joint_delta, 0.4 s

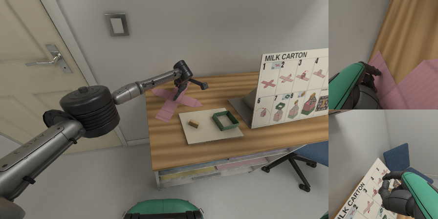R joints -4 68 60 134 51 -103 101, 399 -470 363, 73 13 -67, 19 -98 2, 0, tips 32 78 95, 29 110 121, 5 40 64, -10 38 59, -22 37 55. L joints 82 -8 -84 44 43 -58 29, 656 -103 17, 11 24 -97, -89 46 1, 72, tips 15 12 123, 15 -106 124, 6 -44 75, -10 -40 66, -21 -39 60. Torso joints 240. Base. Head -2 41. Camera 140 -3 450, 67 -2 -74, -3 -100 0

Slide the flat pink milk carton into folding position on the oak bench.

R500500499499499501500500t501500500i500500500m500500500r500500500l500500500 L495494489485504515502499t500500500i500500500m500500500r500500500l500500501 B500500500 E499500
